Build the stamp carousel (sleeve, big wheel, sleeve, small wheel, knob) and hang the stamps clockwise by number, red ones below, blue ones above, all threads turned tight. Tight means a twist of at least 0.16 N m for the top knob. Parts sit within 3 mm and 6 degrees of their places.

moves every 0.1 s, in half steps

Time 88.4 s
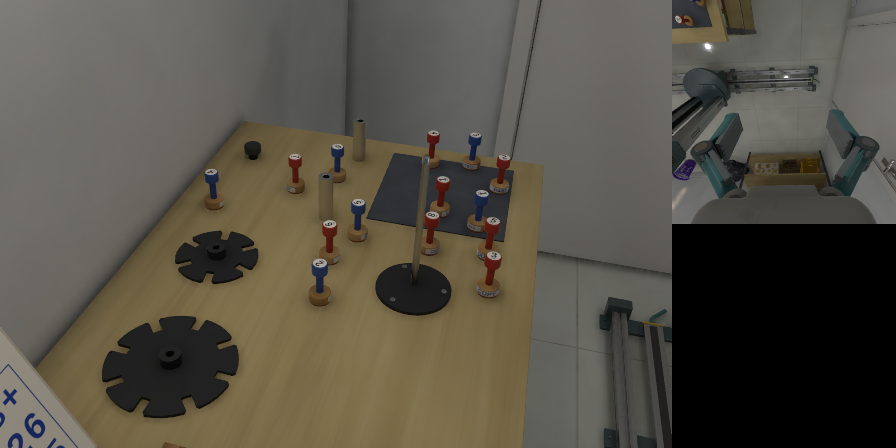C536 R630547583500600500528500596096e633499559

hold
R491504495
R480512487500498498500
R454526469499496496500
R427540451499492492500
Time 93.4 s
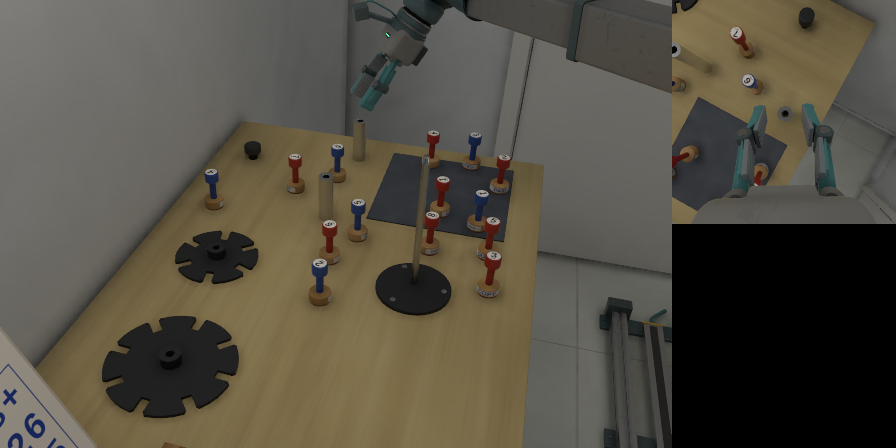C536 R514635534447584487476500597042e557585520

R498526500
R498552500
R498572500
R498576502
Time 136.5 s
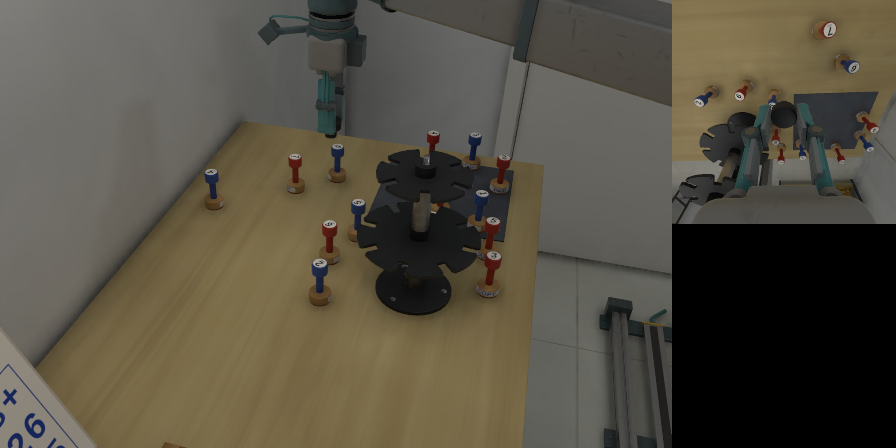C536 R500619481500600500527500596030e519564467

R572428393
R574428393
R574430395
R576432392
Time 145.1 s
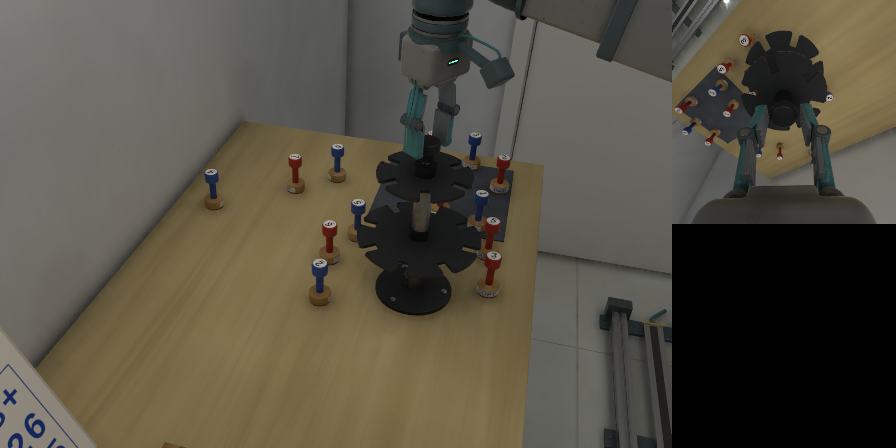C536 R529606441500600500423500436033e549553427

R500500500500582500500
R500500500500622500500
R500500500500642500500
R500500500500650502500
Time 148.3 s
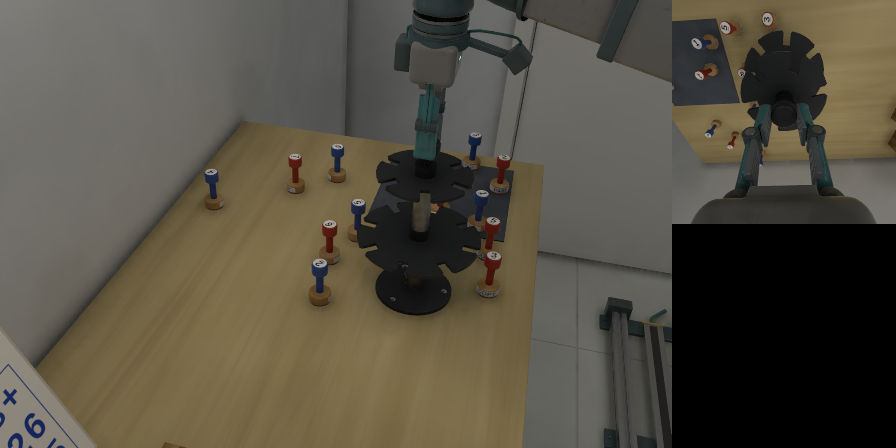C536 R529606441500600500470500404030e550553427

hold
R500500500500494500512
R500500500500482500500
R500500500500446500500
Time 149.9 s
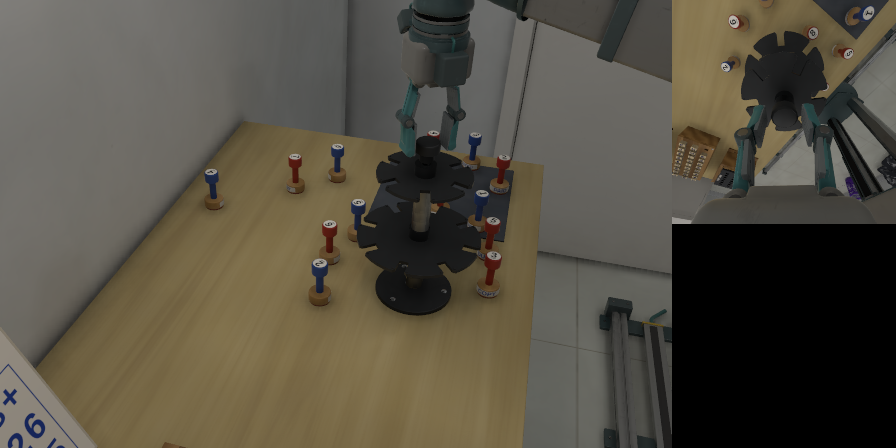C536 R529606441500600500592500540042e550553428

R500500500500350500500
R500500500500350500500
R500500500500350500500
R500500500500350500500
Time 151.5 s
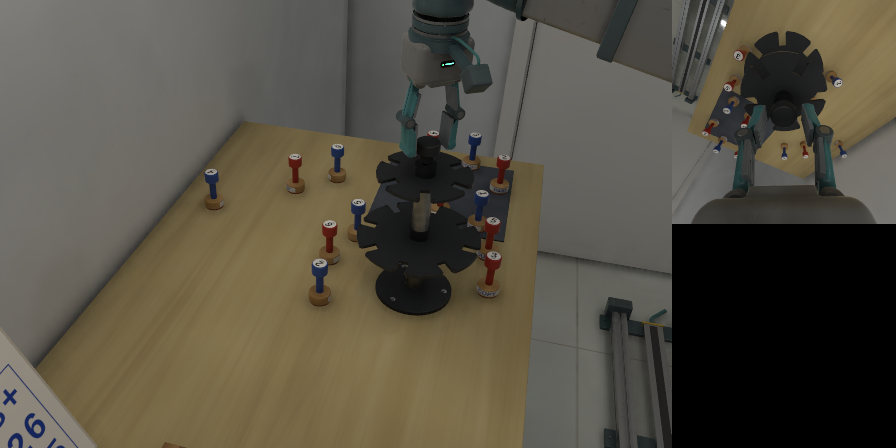C536 R529606441500600500411500455042e550553428

R500500500500428500479
R500500500500458500500
R500500500500482500500
R500500500500530500500
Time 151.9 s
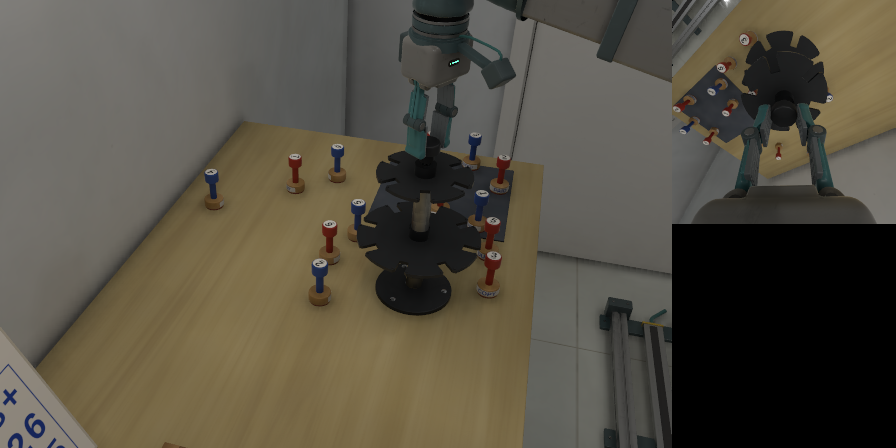C536 R529606441500600500424500435031e550553428

R500500500500582500500
R500500500500624500500
R500500500500644500500
R500500500500650500500
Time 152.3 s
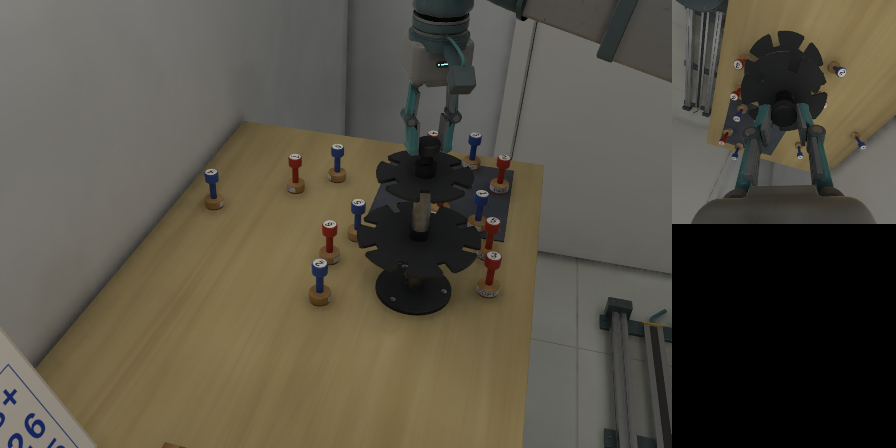C536 R529606441500600500400500491030e550553428

R500500500500652500500
R498500500500654500500
R498500500500654500500
R498500500500654500500
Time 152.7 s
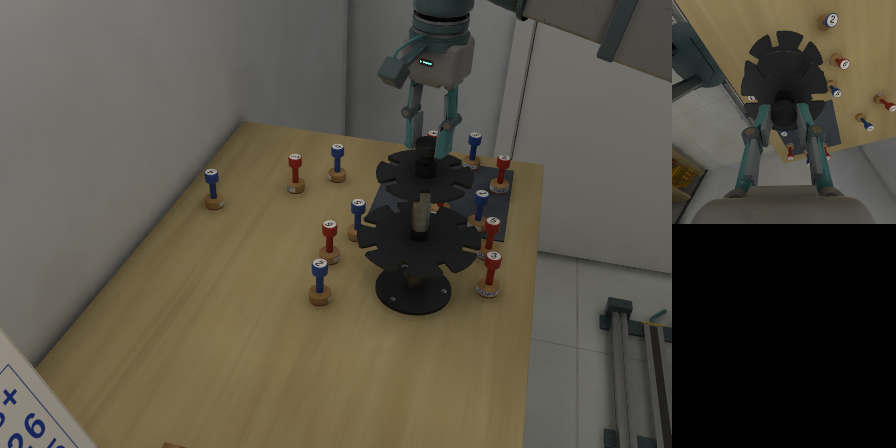C536 R529606441500600500426500567030e550553428

R498500500500654500500
R498500500500654500500
R498500500500654500500
R498500500500654500500
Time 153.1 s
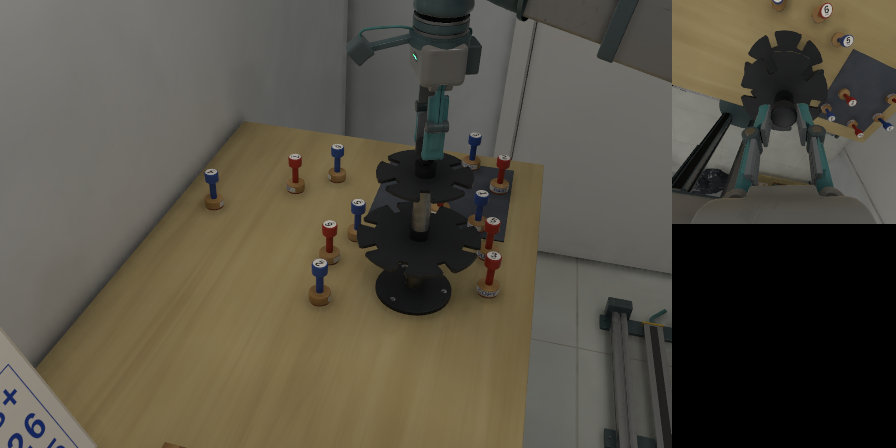C536 R529606441500600500488500599030e550553428

R498500500500654500500
R498500500500654500500
R498500500500654500500
R498500500500654500500
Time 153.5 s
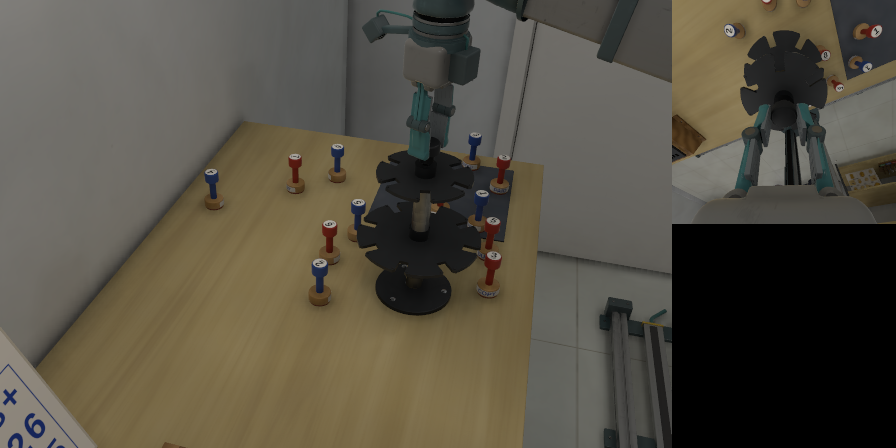C536 R529606441500600500572500569030e550553427

R498500500500654500500
R498500500500654500500
R498500500500654500500
R498500500500654500500
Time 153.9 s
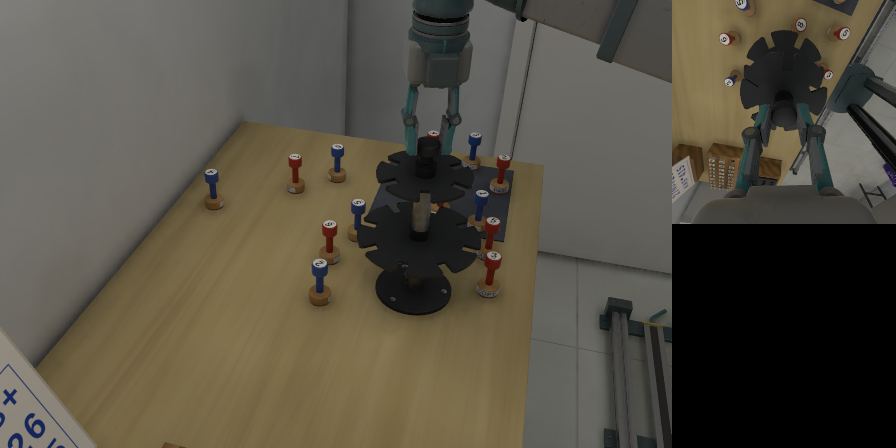C536 R529606441500600500600500504030e550553428

R498500502500654500500
R498500502500654500500
R500500502502654500500
R500500500502654500500
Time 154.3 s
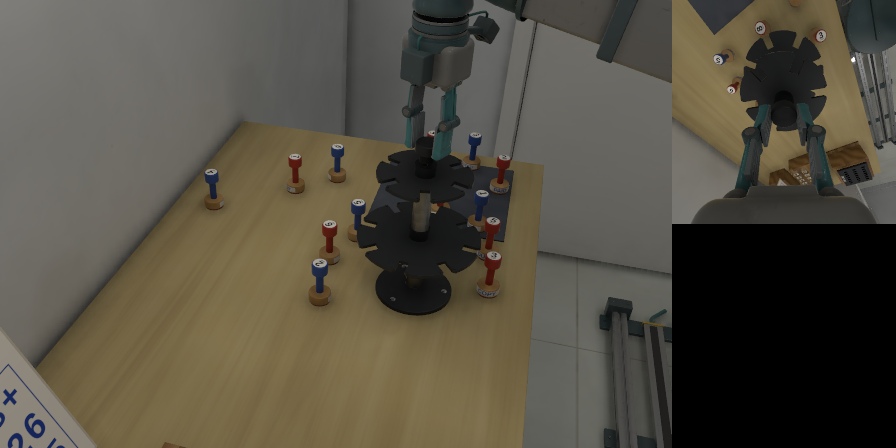C536 R529606441500600500564500423030e549553428

R500500500502654500500
R500500500500654500500
R500500500500648500500
R500500500500608500500
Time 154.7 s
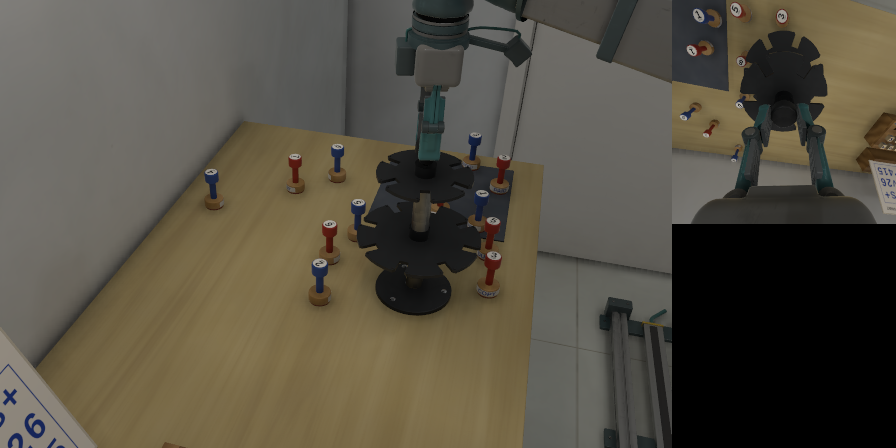C536 R529606441500600500488500401030e550553428

R500500500500564500500
hold
hold
hold
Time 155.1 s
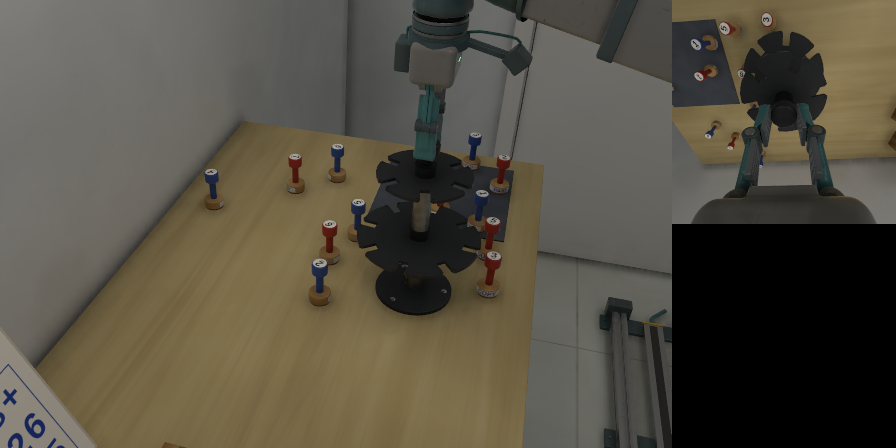C536 R529606441500600500470500405030e550553428

hold
R500500500500496500512
R500500500500484500500
R500500500500446500500
R500500500500404500500
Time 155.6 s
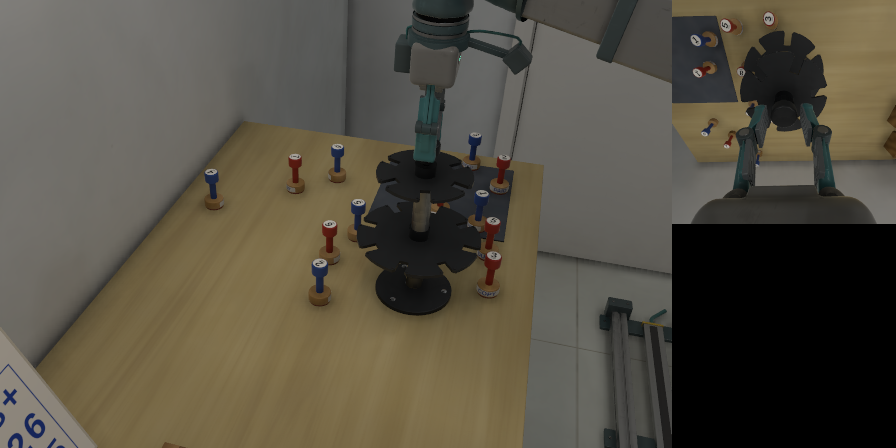C536 R529606441500600500478500402042e550553428

R500500500500374500500
R500500500500358500500
R500500500500354500500
R500500500500352500500
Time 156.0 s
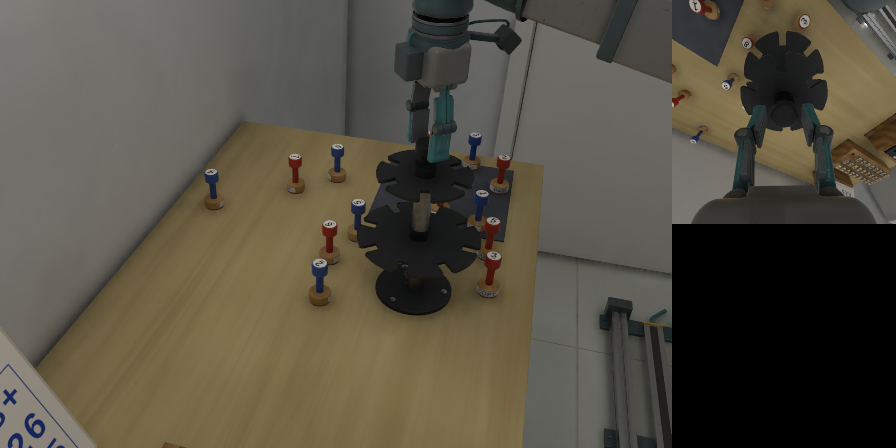C536 R529606441500600500546500411042e550553428

R500500500500350500500
R500500500500350500500
R500500500500350500500
R500500500500350500500
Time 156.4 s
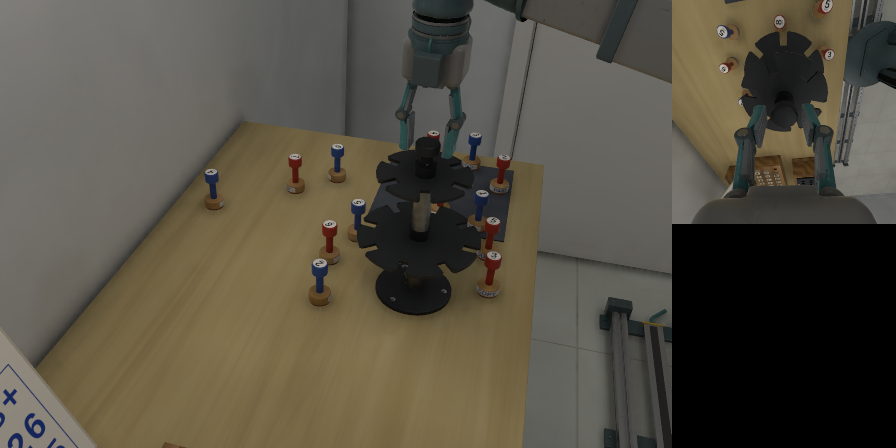C536 R529606441500600500596500471042e550553428

R500500500500350500500
R500500500500350500500
R500500500500350500500
R500500500500350500500
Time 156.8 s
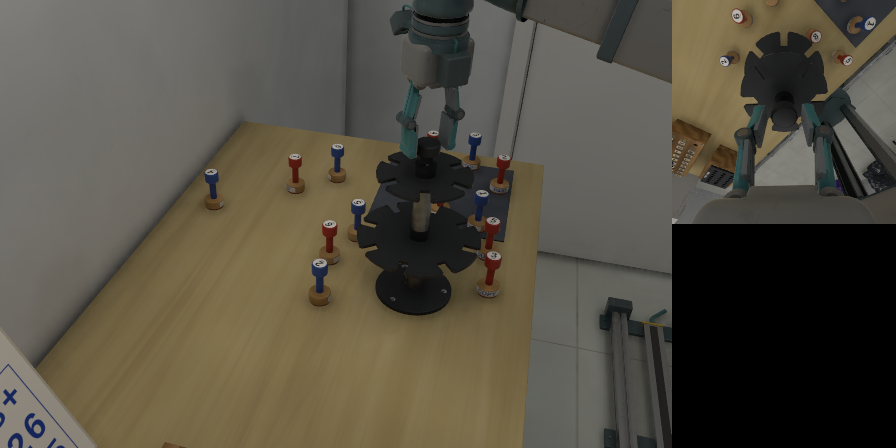C536 R529606441500600500587500549042e550553427

R500500500500350500500
R500500500500350500500
R500500500500350500500
R500500500500350500500
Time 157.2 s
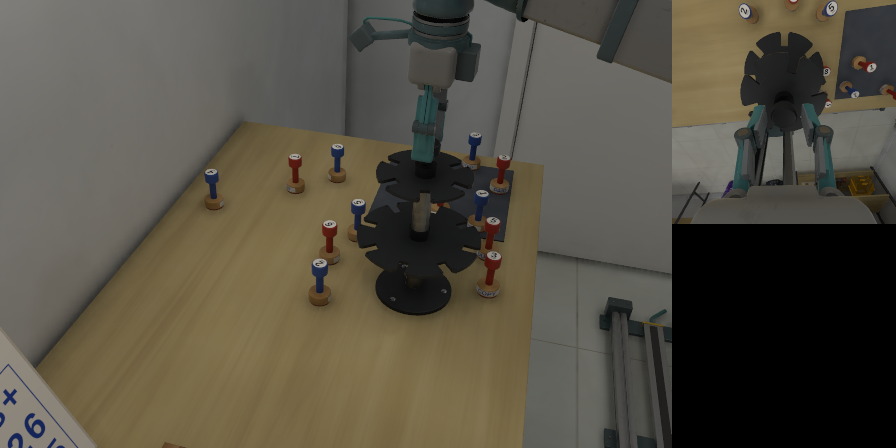C536 R529606441500600500525500597042e550553427

R500500500500352500500
R500500500500352500500
R500500500500350500500
R500500500500350500500
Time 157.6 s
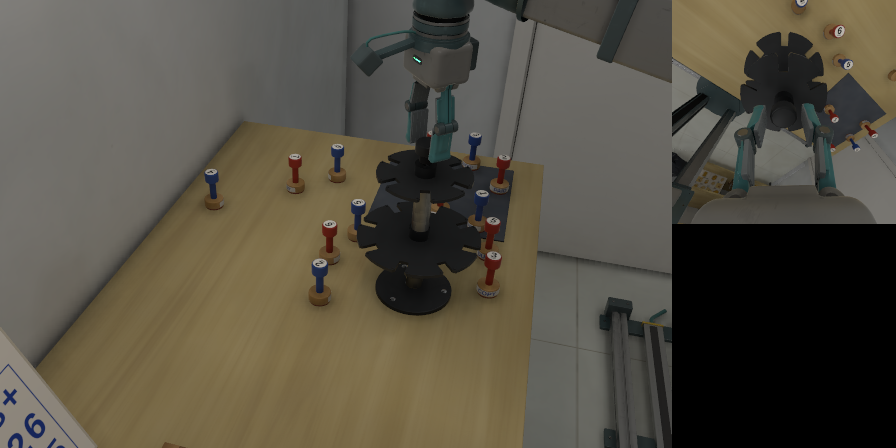C536 R529606441500600500449500586042e550553428

R500500500500350500500
R500500500500350500500
R500500500500350500500
R500500500500350500500
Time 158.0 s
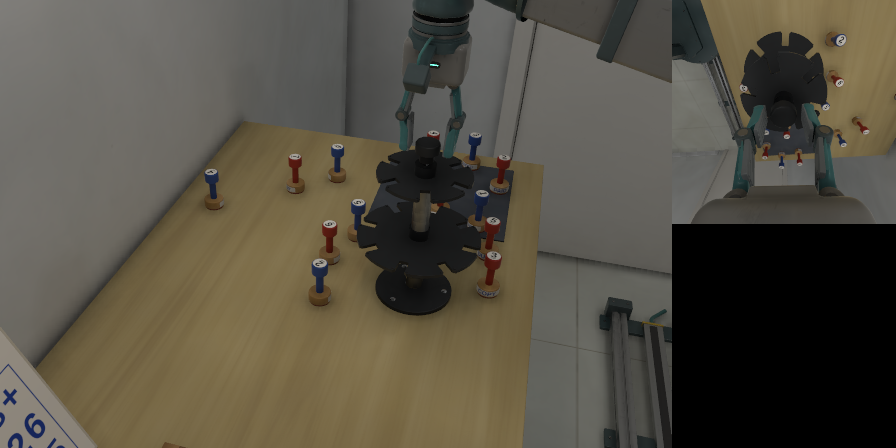C536 R529606441500600500403500522042e550553428

R500500500500350500500
R500500500500358500500
R500500500500390500500
R500500500500428500479
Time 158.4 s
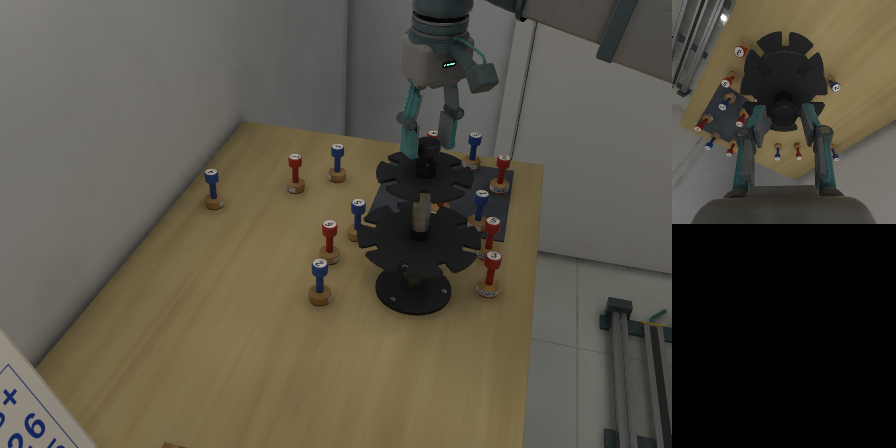C536 R529606441500600500414500450042e550553428

R500500500500458500500
R500500500500482500500
R500500500500530500500
R500500500500582500500
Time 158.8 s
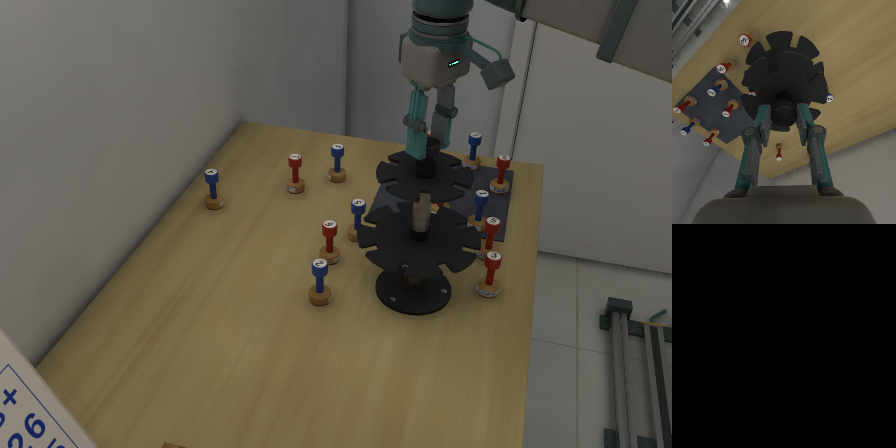C536 R529606441500600500422500438030e549553428

R500500500500622500500
R500500500500642500500
R500500500500650500500
R500500500500654500500
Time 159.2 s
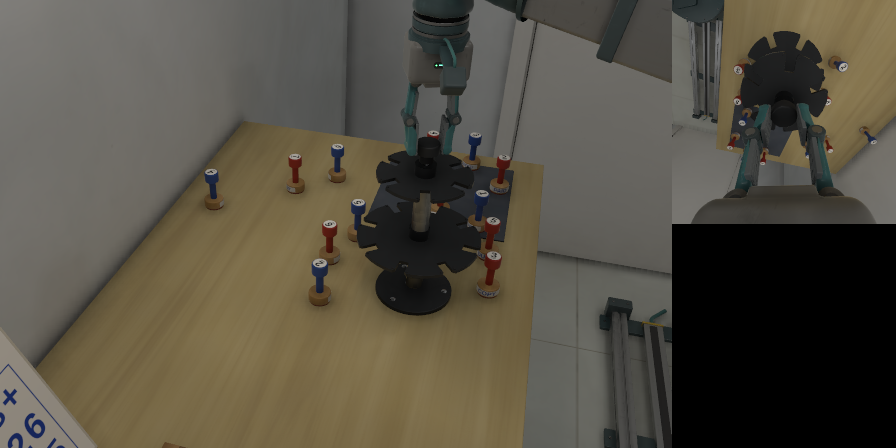C536 R529606441500600500400500501030e550553428

R498500500500654500500
R498500500500654500500
R498500500500654500500
R498500500500654500500
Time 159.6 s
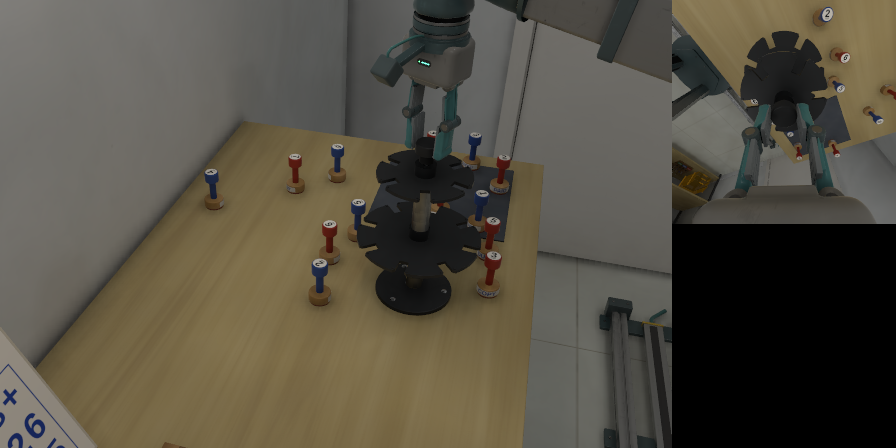C536 R529606441500600500433500574030e550553428

R498500500500654500500
R498500500500654500500
R498500500500654500500
R498500500500654500500
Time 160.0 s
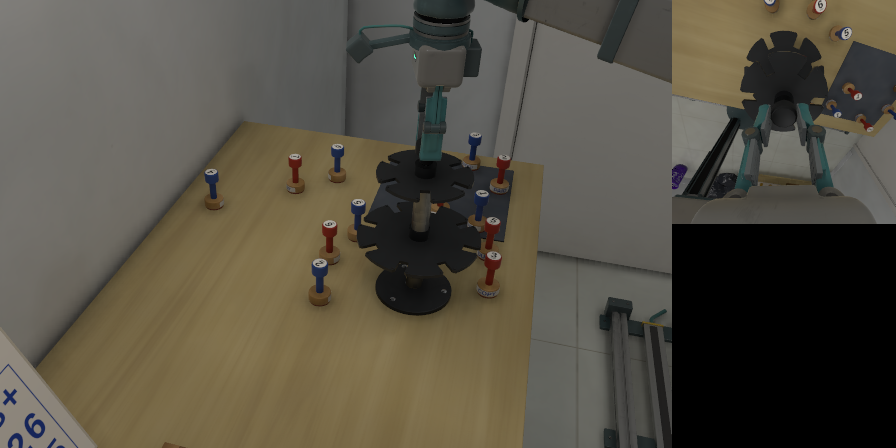C536 R529606441500600500509500600030e550553428

R498500500500654500500
R498500500500654500500
R498500500500654500500
R498500500500654500500
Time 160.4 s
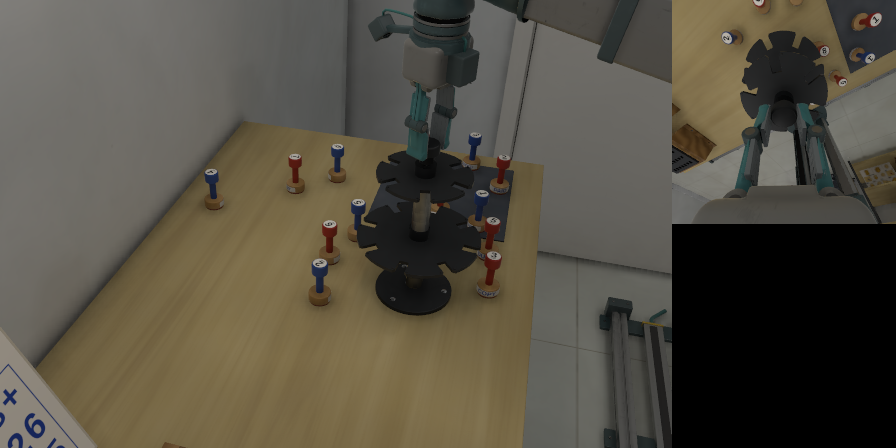C536 R529606441500600500579500561030e550553427

R498500500500654500500
R498500500500654500500
R498500500500654500500
R498500502500654500500
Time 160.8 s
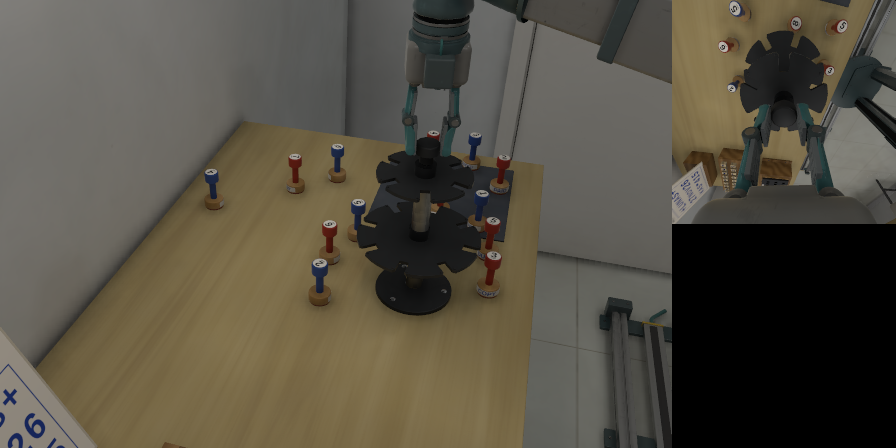C536 R529606441500600500599500483030e550553427

R498500502500654500500
R498500502500654500500
R500500500500654500500
R500500500500654500500
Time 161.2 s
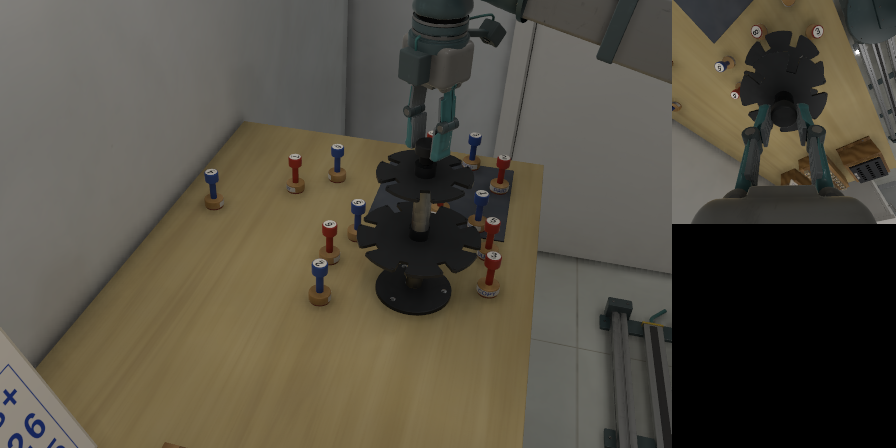C536 R529606441500600500555500416030e550553427

R500500500500654500500
R500500500500646500500
R500500500500608500500
R500500500500564500500
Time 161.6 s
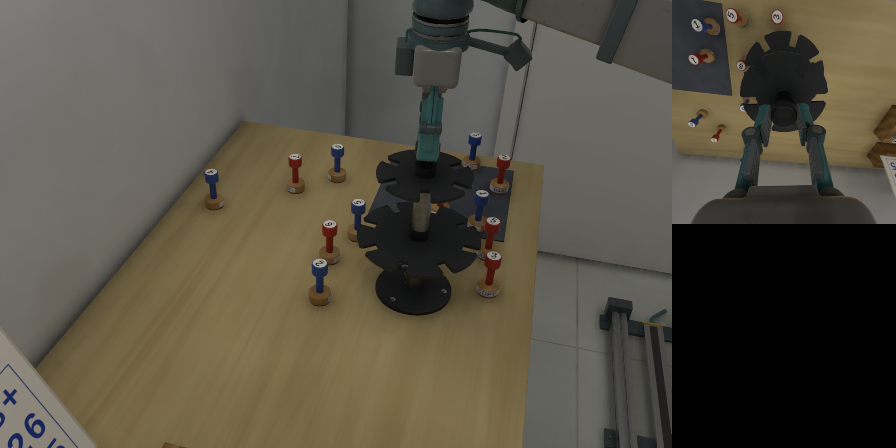C536 R529607441500600500488500401030e550553428

hold
hold
hold
hold
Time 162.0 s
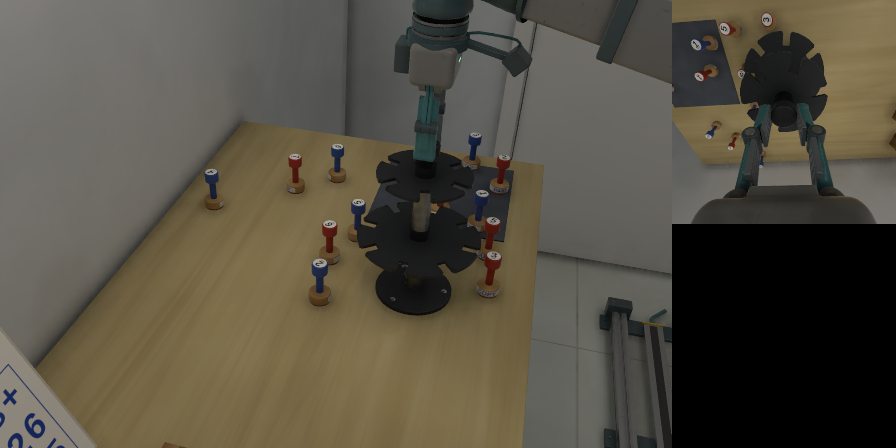C536 R529607441500600500470500405030e550553428

R500500500500496500512
R500500500500484500500
R500500500500446500500
R500500500500404500500
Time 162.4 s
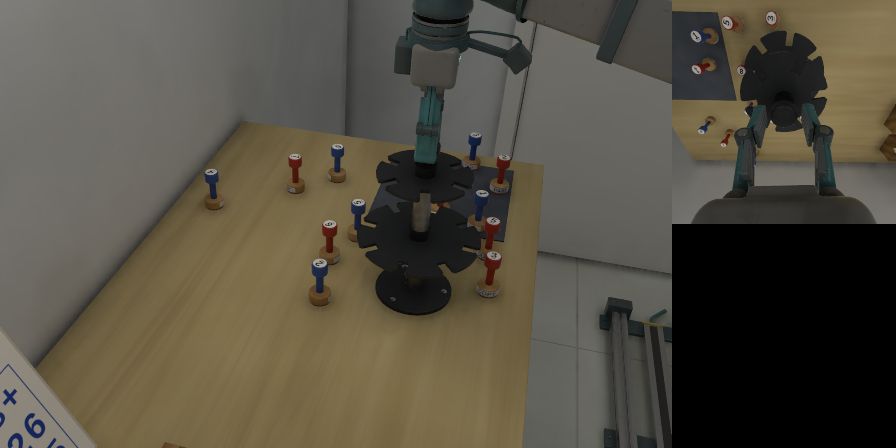C536 R529607441500600500484500401042e550553427

R500500500500374500500
R500500500500358500500
R500500500500354500500
R500500500500352500500
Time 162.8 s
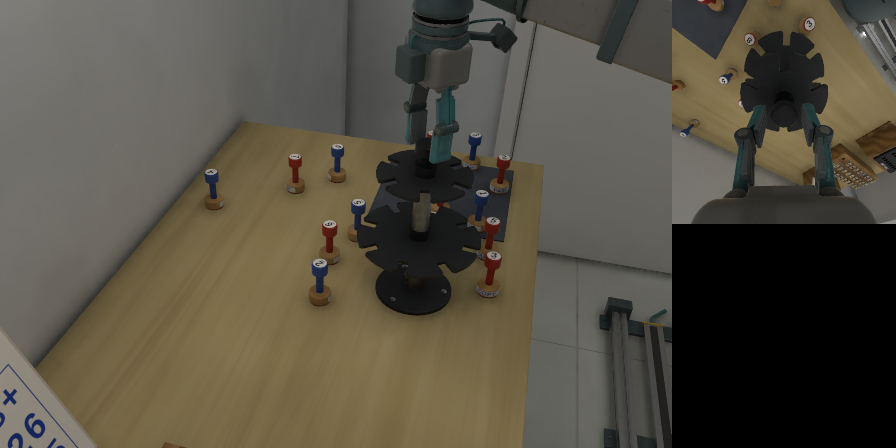C536 R529607441500600500554500416042e550553427

R500500500500350500500
R500500500500350500500
R500500500500350500500
R500500500500350500500
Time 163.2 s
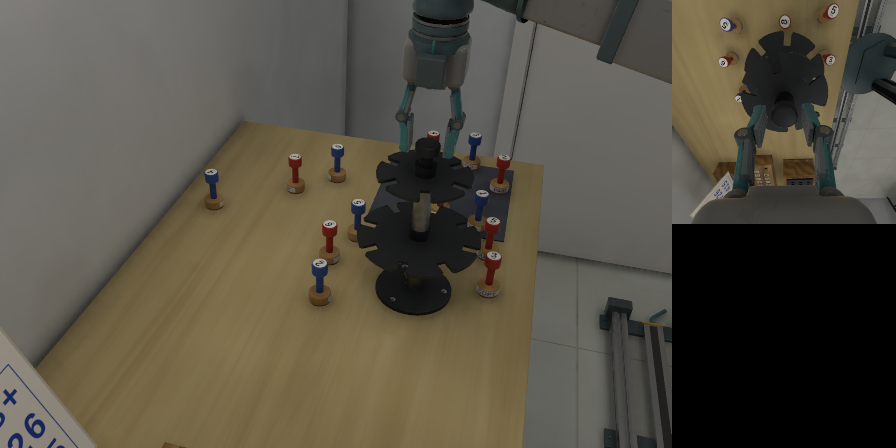C536 R529607441500600500598500481042e550553427

R500500500500350500500
R500500500500350500500
R500500500500350500500
R500500500500350500500
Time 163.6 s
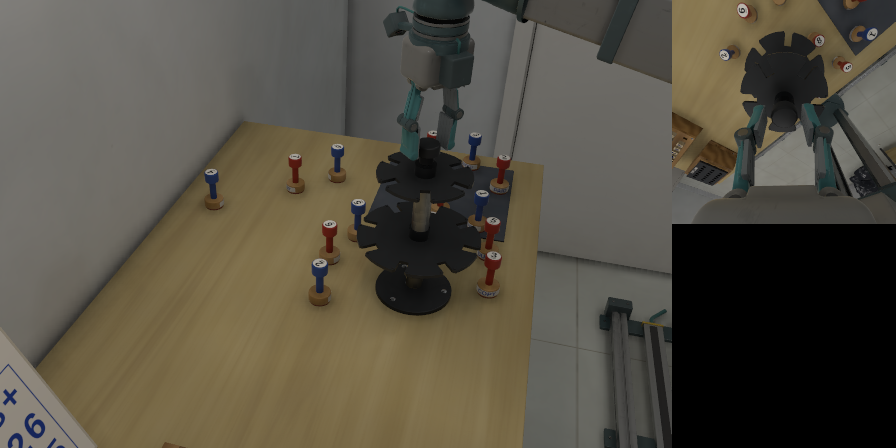C536 R529607441500600500582500557042e550553427

R500500500500350500500
R500500500500350500500
R500500500500352500500
R500500500500352500500
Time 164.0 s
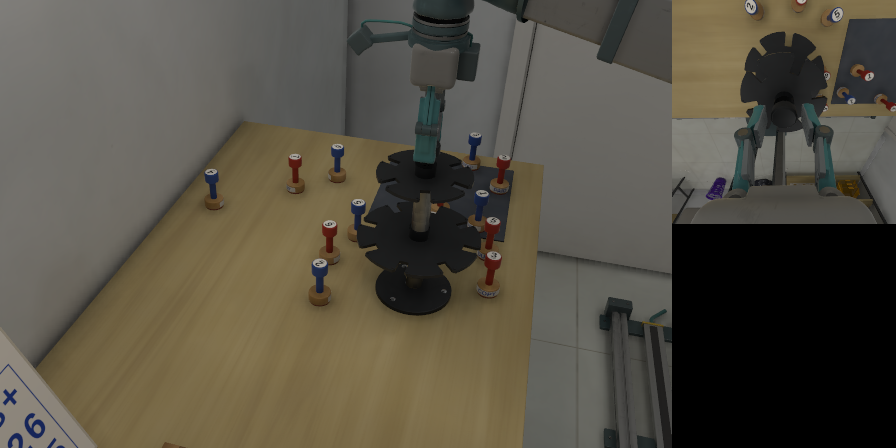C536 R529607441500600500516500599042e550553428

R500500500500350500500
R500500500500350500500
R500500500502350500500
R500500500502350500500
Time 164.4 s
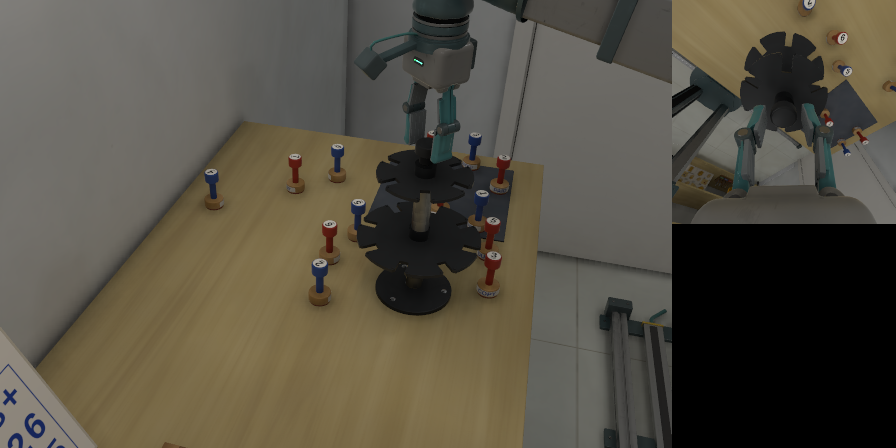C536 R529607441500600500440500580042e550553428

R500500500500350500500
R500500500500350500500
R500500500500350500500
R500500500500350500500
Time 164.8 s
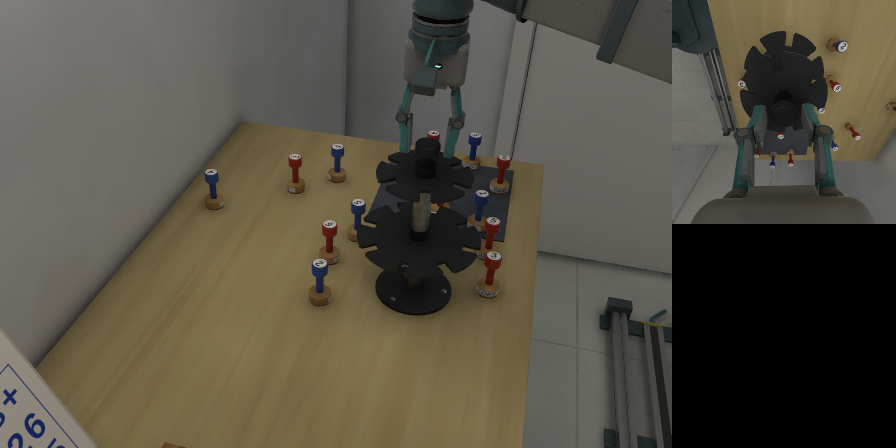C536 R529607441500600500401500513042e550553428

R500500500500350500500
R500500500500358500500
R500500500500390500500
R500500500500428500479
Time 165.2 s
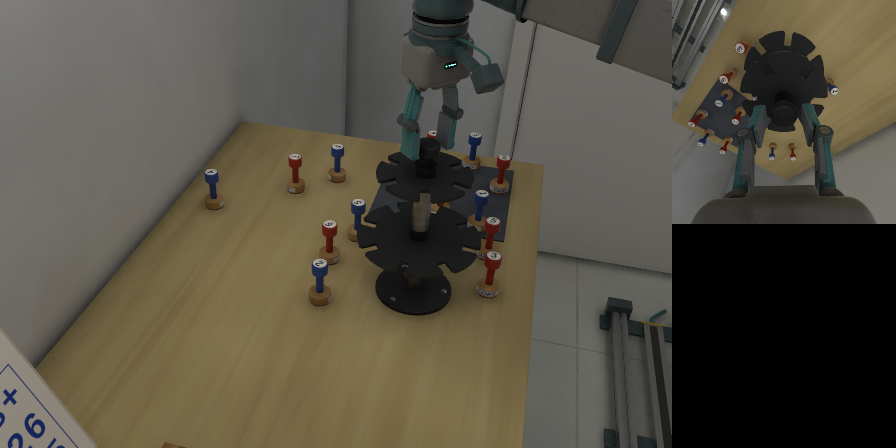C536 R529607441500600500413500450042e550553428

R500500500500458500500
R500500500500474500500
hold
R500500500500492500500
